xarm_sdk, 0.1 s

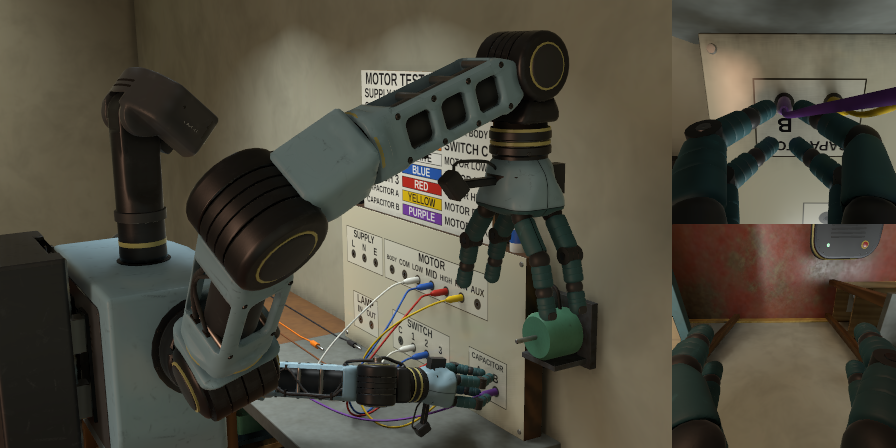R 321 -420 443, 0 0 -100, 0 100 0, 112, tips 19 -66 131, 19 66 131, -19 66 131, -19 -66 131. L 666 97 84, 98 0 -21, 0 100 1, 13, tips 19 15 130, 19 -14 130, -19 -12 130, -19 12 130. Base. Camera -230 -1094 691, 45 87 -20, 89 -46 -3
right.set_servo_cartesian([321.5, -420.1, 442.7, 179.9, -0.2, -180.0])
right.set_gripper_position(850)
right.move_thumb(18.6, -65.9, 131.1)
right.move_index(18.6, 65.7, 131.2)
right.move_middle(-18.6, 65.7, 131.2)
right.move_ring(-18.6, -65.7, 131.2)
left.set_servo_cartesian([665.9, 97.3, 83.8, 178.4, 77.6, 178.2])
left.set_gripper_position(97)
left.move_thumb(18.7, 14.9, 130.1)
left.move_index(18.6, -14.1, 129.8)
left.move_middle(-18.6, -12.3, 129.8)
left.move_ring(-18.6, 12.3, 129.8)
base.move(0.0, 0.0, 0.0)

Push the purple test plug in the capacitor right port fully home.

right.set_servo_cartesian([320.8, -419.9, 443.0, 179.9, -0.1, -180.0])
left.set_servo_cartesian([665.2, 97.3, 83.9, 178.7, 78.0, 178.5])
left.set_gripper_position(198)
left.move_thumb(18.7, 21.4, 131.5)
left.move_index(18.6, -21.6, 131.4)
left.move_middle(-18.6, -19.0, 130.9)
left.move_ring(-18.6, 19.0, 130.8)
base.move(0.1, 0.0, 0.0)
